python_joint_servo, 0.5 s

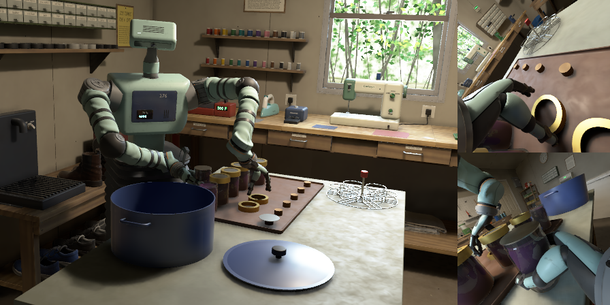R joints 71 13 -105 108 19 -116 -134, 387 118 37, 48 81 -34, 86 -51 0, 59, tips 13 6 104, 20 79 105, 5 77 105. L joints 105 35 -127 69 -104 99 -58, 554 259 48, 0 0 -100, 29 -96 0, 81, tips 13 10 103, 20 -88 105, 5 -89 106. Torso joints 238. Base. Camera 2020 -573 571, -88 42 -23, 42 91 5
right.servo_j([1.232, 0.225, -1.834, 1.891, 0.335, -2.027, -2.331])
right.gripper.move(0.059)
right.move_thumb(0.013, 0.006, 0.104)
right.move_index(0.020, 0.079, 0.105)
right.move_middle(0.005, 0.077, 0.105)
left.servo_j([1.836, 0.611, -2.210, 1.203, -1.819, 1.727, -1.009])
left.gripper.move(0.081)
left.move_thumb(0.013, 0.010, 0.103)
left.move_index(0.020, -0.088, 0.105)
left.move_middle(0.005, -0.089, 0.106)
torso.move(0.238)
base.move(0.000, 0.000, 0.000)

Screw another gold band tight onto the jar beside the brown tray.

right.servo_j([1.233, 0.226, -1.835, 1.890, 0.335, -2.026, -2.330])
right.gripper.move(0.044)
right.move_thumb(0.013, 0.014, 0.104)
right.move_index(0.020, 0.078, 0.105)
right.move_middle(0.005, 0.073, 0.105)
left.servo_j([1.815, 0.602, -2.207, 1.193, -1.824, 1.712, -0.993])
left.move_thumb(0.013, 0.006, 0.104)
left.move_index(0.020, -0.085, 0.105)
left.move_middle(0.005, -0.087, 0.105)
